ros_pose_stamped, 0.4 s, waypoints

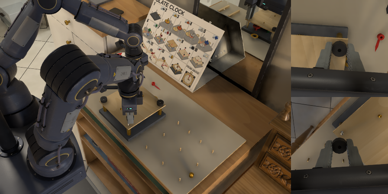R 348 -210 133, 1 -1 -100, 60 80 0, 25. L 505 -39 100, 0 0 -100, 100 -1 0, 27. Base. Camera -46 -748 914, 46 53 -71, 76 -65 1
right_pose: {position: {x: 0.3482, y: -0.2102, z: 0.1335}, orientation: {x: 0.317, y: 0.948, z: -0.001, w: 0.004}}
right_gripper: {position: 0.0251}
left_pose: {position: {x: 0.5052, y: -0.0387, z: 0.0998}, orientation: {x: 0.710, y: 0.704, z: 0.000, w: 0.001}}
left_gripper: {position: 0.0269}
base: {forward: 0.0000, left: 0.0000, turn_left: 0.000}

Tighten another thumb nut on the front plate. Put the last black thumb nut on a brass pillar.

right_pose: {position: {x: 0.3353, y: -0.1968, z: 0.1221}, orientation: {x: 0.219, y: 0.976, z: -0.001, w: 0.001}}
right_gripper: {position: 0.0001}
left_pose: {position: {x: 0.5059, y: -0.0392, z: 0.0998}, orientation: {x: 0.710, y: 0.704, z: 0.000, w: 0.004}}
left_gripper: {position: 0.0002}
base: {forward: 0.0001, left: 0.0003, turn_left: 0.000}
